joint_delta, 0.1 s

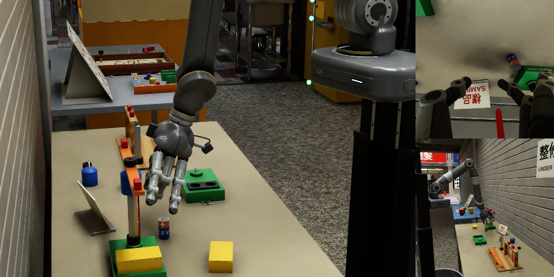R joints 18 49 -3 123 -4 -18 -77, 548 -186 96, 37 -14 -92, 35 94 0, 57, tips 0 -41 176, 30 116 164, 0 39 178, -30 125 157. Torso joints 883. Base. Camera 1268 1161 714, -52 -80 -31, -84 55 -1

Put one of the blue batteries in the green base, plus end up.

R454488489510527505509501t500499500i500505495m500500500r500500499
